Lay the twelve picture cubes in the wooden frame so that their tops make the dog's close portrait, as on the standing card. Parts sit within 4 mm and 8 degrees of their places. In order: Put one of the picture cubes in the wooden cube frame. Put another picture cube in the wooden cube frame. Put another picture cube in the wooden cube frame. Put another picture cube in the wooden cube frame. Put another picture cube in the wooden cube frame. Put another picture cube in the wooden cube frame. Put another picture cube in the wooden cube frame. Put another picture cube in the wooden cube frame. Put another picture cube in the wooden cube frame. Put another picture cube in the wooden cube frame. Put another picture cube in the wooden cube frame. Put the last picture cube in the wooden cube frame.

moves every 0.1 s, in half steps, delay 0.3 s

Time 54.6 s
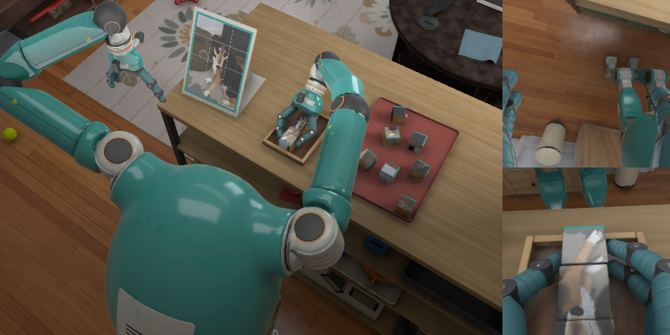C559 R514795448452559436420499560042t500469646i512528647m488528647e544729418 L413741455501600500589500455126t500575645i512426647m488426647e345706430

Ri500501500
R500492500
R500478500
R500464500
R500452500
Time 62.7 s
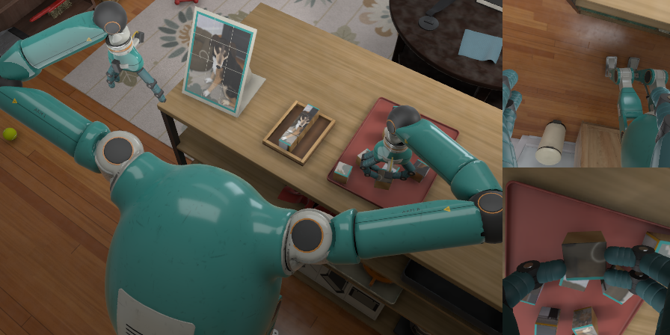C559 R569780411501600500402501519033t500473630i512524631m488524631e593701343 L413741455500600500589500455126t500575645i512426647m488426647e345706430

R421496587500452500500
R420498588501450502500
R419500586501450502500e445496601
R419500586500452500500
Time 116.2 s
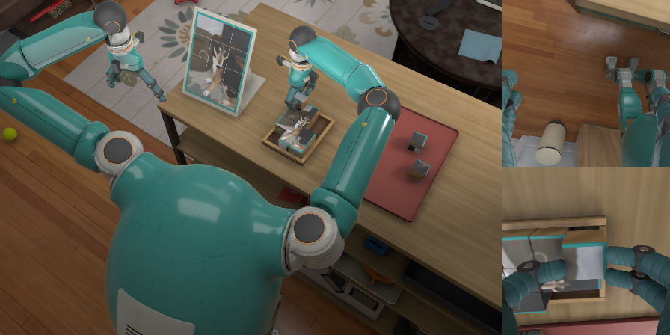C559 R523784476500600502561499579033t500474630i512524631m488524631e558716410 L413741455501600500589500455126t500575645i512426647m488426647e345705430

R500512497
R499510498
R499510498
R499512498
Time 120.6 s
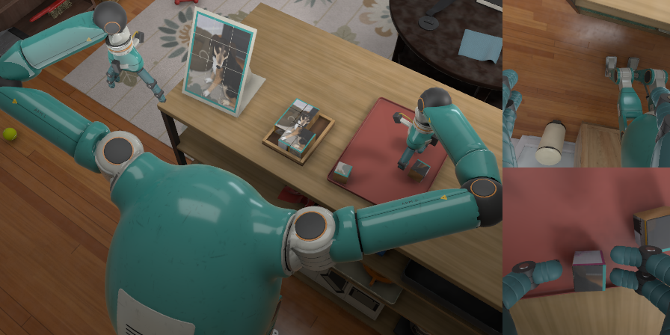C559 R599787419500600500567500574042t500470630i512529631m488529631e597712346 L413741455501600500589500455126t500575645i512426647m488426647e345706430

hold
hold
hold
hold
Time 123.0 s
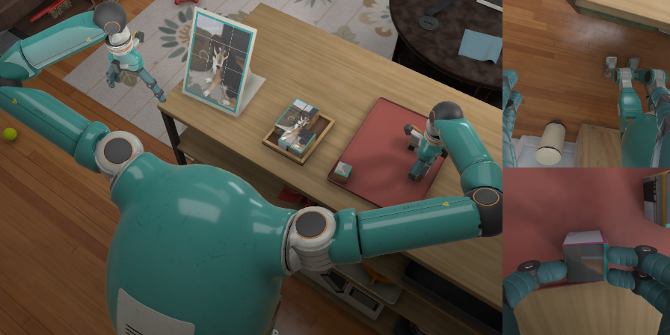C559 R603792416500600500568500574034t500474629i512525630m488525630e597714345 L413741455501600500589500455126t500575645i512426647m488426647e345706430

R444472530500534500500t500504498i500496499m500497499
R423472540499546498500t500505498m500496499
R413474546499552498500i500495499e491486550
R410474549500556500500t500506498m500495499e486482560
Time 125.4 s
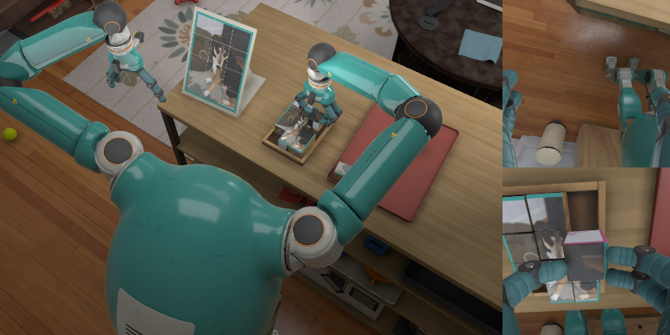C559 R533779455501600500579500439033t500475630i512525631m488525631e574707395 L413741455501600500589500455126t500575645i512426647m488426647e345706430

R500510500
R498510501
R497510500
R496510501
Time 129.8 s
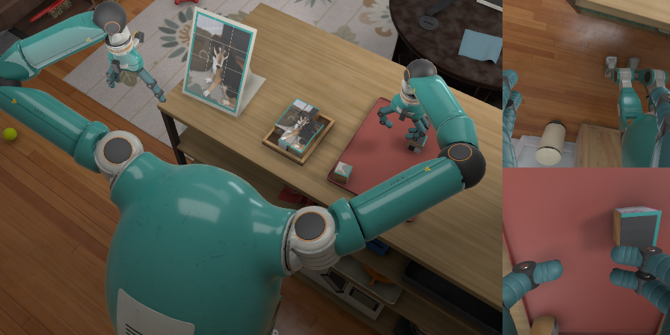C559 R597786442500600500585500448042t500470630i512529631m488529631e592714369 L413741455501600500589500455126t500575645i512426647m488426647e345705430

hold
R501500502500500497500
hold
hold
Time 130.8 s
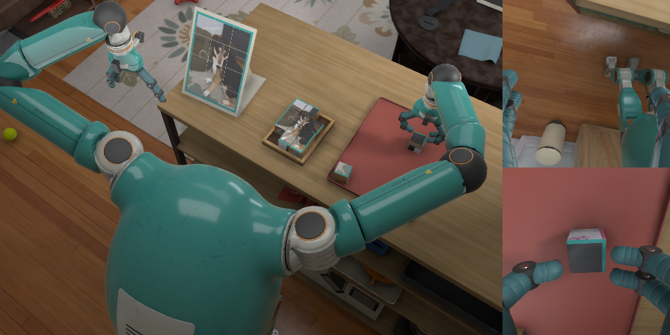C559 R606788441501600500586500449042t500470630i512529631m488529631e593716369 L413741455501600500589500455126t500575645i512426647m488426647e345706430

R500516500
R500510500
hold
hold
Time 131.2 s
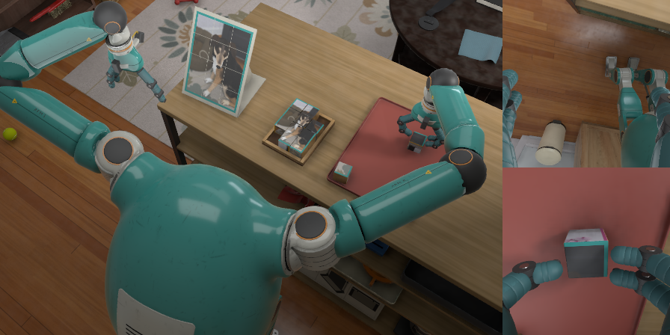C559 R606792440500600500586500449042t500470630i512529631m488529631e593717369 L413741455501600500589500455126t500575645i512426647m488426647e345706430

hold
Rt500508500i500495500m500495500
hold
Ri500495500m500495500
Rt500499499i500499499m500499499
Rt500501498i500497498m500498499
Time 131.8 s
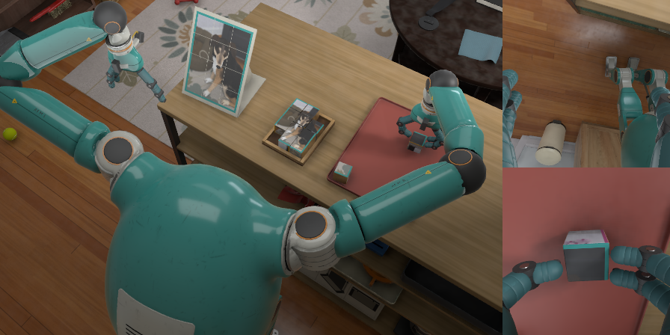C559 R606793440500600500586500449037t500473630i512527631m488527631e593717369 L413741455501600500589500455126t500575645i512426647m488426647e345706430

hold
R500498500t500503499
R500490500i500498500m500498500
R487480503501502502500
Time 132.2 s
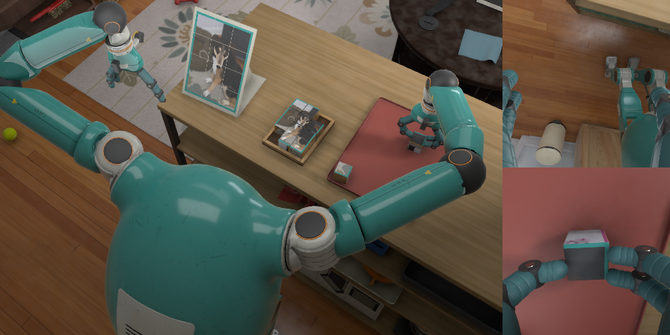C559 R606793440500600500586500449034t500474629i512525630m488525630e593717369 L413741455501600500589500455126t500575645i512426647m488426647e345706430

R464474510t500504498i500497499m500497499
R438470520500502500500i500496499m500496499
R414468529499504498500t500505498
R401470533499504498500i500495499m500495499e479476534
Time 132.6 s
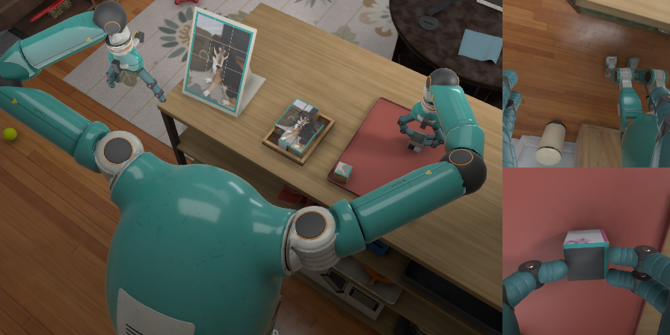C559 R604790441499600500585501448034t500475630i512525630m488525630e593716369 L413741455501600500589500455126t500575645i512426647m488426647e345706430

R398472532500504500500t500506497m500495498e477478538
R398474532500506500500e476484539
R398478532e470484547
R400482534500504500500
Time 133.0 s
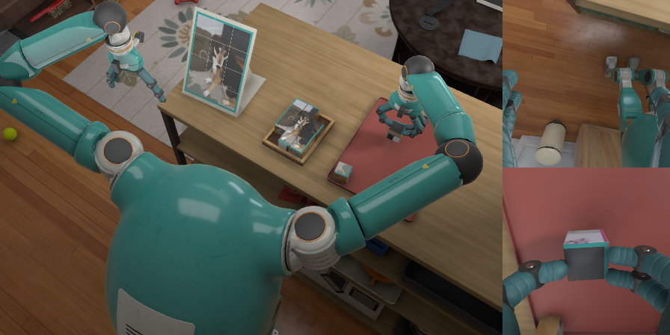C559 R585783448500600500584500446034t500475630i512525631m488525631e589711376 L413741455501600500589500455126t500575645i512426647m488426647e345705430

R398490532498506501500
R398492532
R400496534500504500500
R411498529500504500500
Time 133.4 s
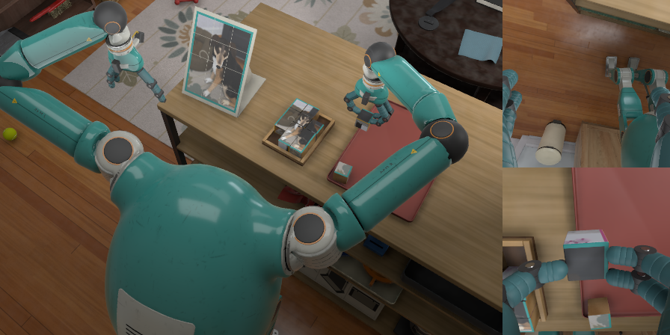C559 R562779455500600500582500443034t500475629i512525631m488525631e582709386 L413741455500600500589500455126t500575645i512426647m488426647e345705430

R435502522500504500500
R461504513e477496520
R485502505
hold
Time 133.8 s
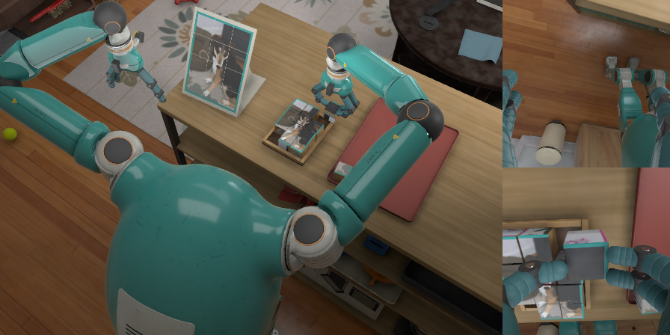C559 R541778462500600499580500440034t500475629i512525631m488525631e572709397 L413741455501600500589500455126t500575645i512426647m488426647e345705430

R500500500501500502500
hold
hold
R503502500499500498500
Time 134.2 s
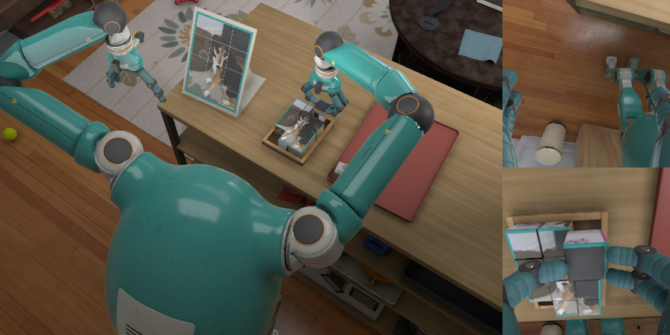C559 R538779463500600499580500439034t500475629i512525631m488525631e571708398 L413741455501600500589500455126t500575645i512426647m488426647e345705430

R506506500499500496500
R506508500499500493500
R503508500
R503510500
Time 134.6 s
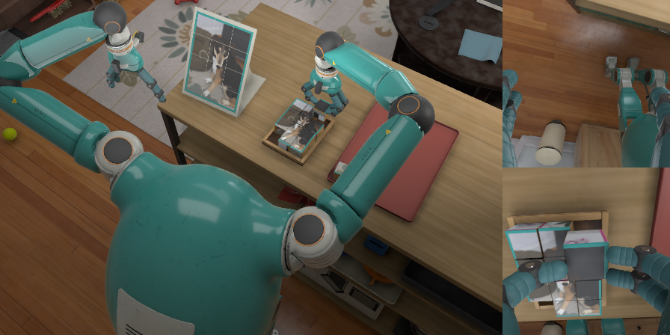C559 R538779464500600499580499439034t500475629i512525631m488525631e571708398 L413741455501600500589500455126t500575645i512426647m488426647e345705430

R502512499499500498500
R500512500
R497510500
R497510500
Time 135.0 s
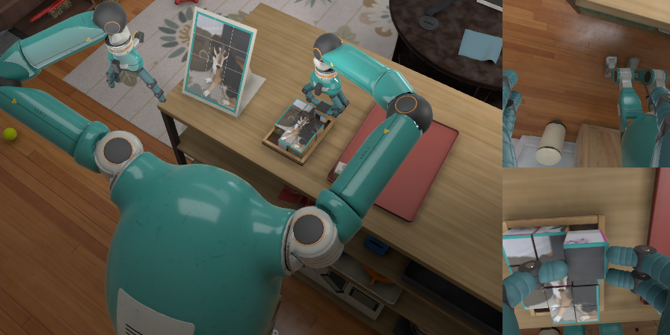C559 R539781464503600499579497439034t500475629i512525631m488525631e570709399 L413741455501600500589500455126t500575645i512426647m488426647e345705430

R497510500
R497512500
R494510500
R494510500
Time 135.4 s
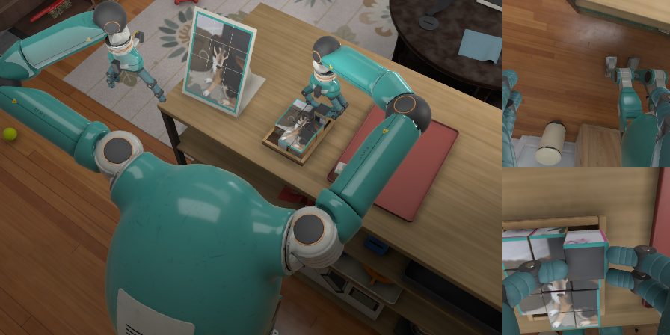C559 R539784463504600498579496439034t500475629i512525631m488525631e570710400 L413741455501600500589500455126t500575645i512426647m488426647e345705430

R498510501
R500510500
R500510500
R500512500
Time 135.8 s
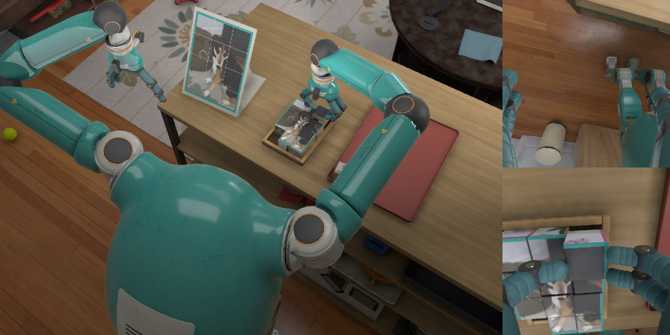C559 R538786463504600498579496439034t500475629i512525631m488525631e570711400 L413741455501600500589500455126t500575645i512426647m488426647e345705430

R500512500
R500510500
R503510500
hold
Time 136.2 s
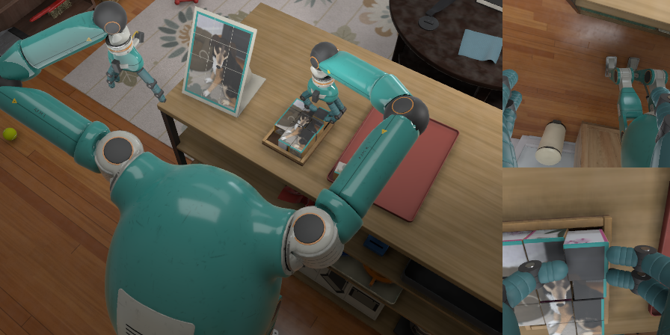C559 R538788463504600498579496439034t500475629i512525631m488525631e570713401 L413741455501600500589500455126t500575645i512426647m488426647e345705430

hold
R500500500t500505498
Rt500503499i500498499m500497499
Rt500499500i500501500m500501500
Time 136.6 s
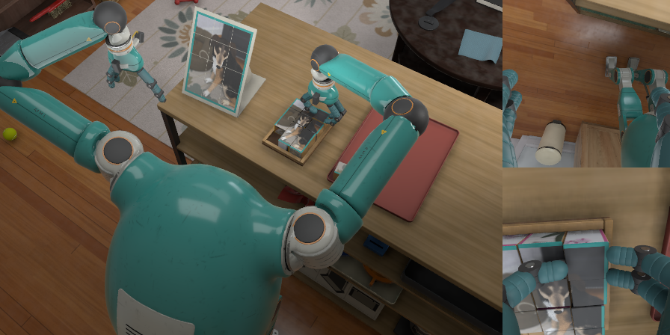C559 R538790463504600498579496439034t500475629i512525631m488525631e570713401 L413741455501600500589500455126t500575645i512426647m488426647e345705430

Rt500498500i500502500m500502500
Rt500497500i500503500m500503500
Rt500496500i500504500m500503500
hold
Ri500501500
hold
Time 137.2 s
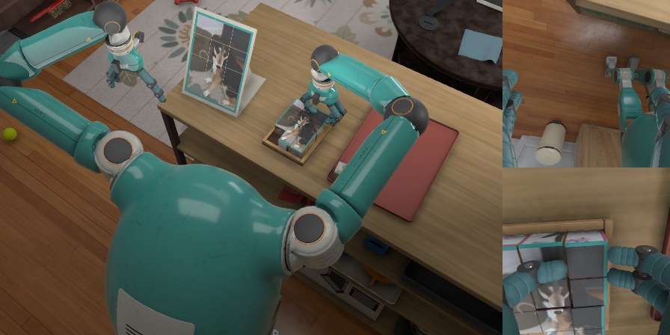C559 R538790463504600498579496439037t500473629i512527631m488527631e570713401 L413741455501600500589500455126t500575645i512426647m488426647e345705430

R500498500t500499500
R500494500
R504488486500498500500
R510482462501496502500
R517480435501494502500
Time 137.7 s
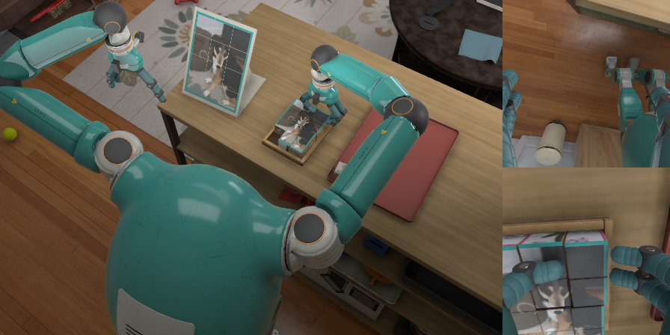C559 R538790463504600498579496439042t500470629i512529631m488529631e570713401 L413741455501600500589500455126t500575645i512426647m488426647e345705430

R522480412500492503500
R524486402500490503500e554476422
R524494400500490503500e548478418
R524502400500490503500
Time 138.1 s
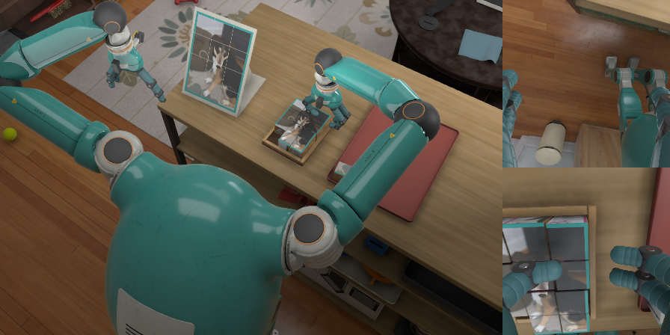C559 R542785450503600500582498443042t500470629i512529631m488529631e579709390 L413741455501600500589500455126t500575645i512426647m488426647e345705430

R526512401500490503500
R522518415497492503500
R514518437498494501500
R508514464498496501500
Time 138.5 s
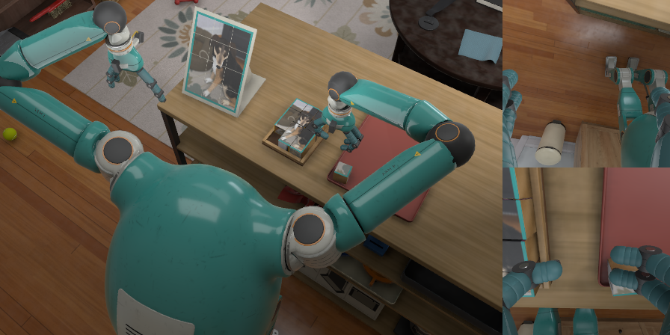C559 R547786428501600501586500450042t500470629i512529631m488529631e589706371 L413741455501600500589499455126t500575645i512426647m488426647e345705430

hold
hold
hold
hold
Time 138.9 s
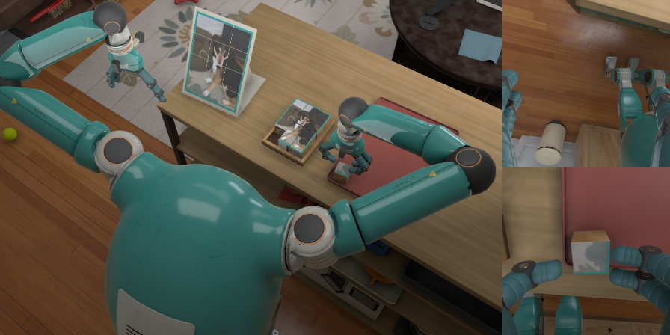C559 R549789419500600500588500452042t500470629i512529631m488529631e593708363 L413741455501600500589500455126t500575645i512426647m488426647e345705430

R500502494
R501506492500502500500
R500512494
R502518499
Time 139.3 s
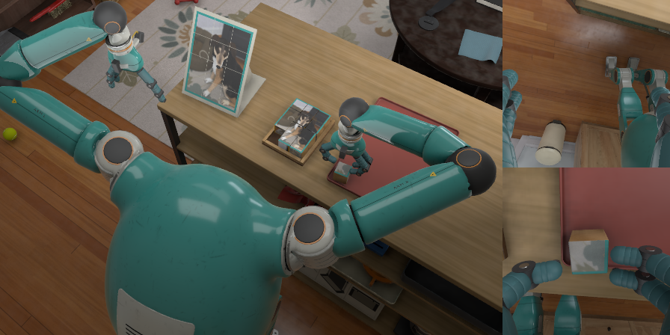C559 R549789419500600500588500452042t500470629i512529631m488529631e593708363 L413741455501600500589500455126t500575645i512426647m488426647e345705430

R500518500
R500514500
hold
hold
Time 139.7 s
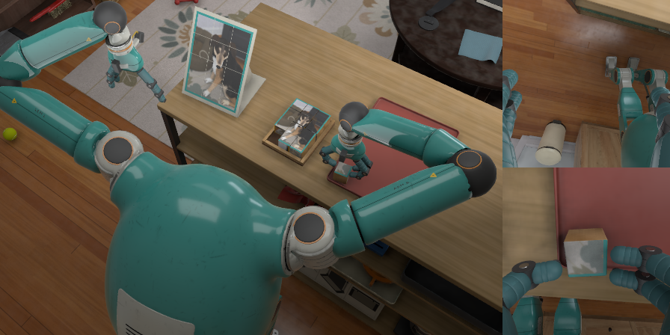C559 R549792418500600500587500452042t500470629i512529631m488529631e593709363 L413741455501600500589500455126t500575645i512426647m488426647e345705430

hold
Rt500506500i500495500m500495500
hold
Ri500495500m500495500
Rt500498500i500499500m500499500
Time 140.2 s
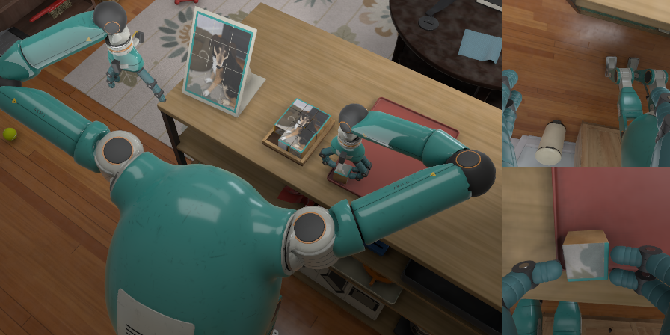C559 R549793418500600500587500452041t500471629i512528631m488528631e593709364 L413741455501600500589500455126t500575645i512426647m488426647e345705430

Rt500500499i500498499m500498499
Rt500501499
R500492500t500503499i500497499m500497499
R500478500i500497499
R490466506500510500500t500503499i500497499m500497499
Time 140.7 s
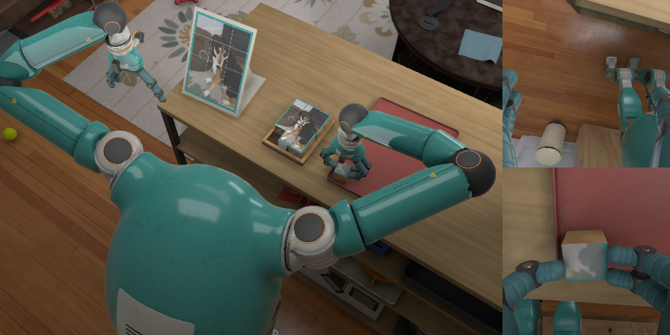C559 R549793418500600500587500452035t500473629i512525631m488525630e593709364 L413741455501600500589500455126t500575645i512426647m488426647e345705430

R471460522500530500500t500504499i500496499m500496499e484478527
R451458538500554500500e471474555
R431458549499576498500t500506498i500495499m500495499e461468571
R422462557499586498500t500507497i500495498
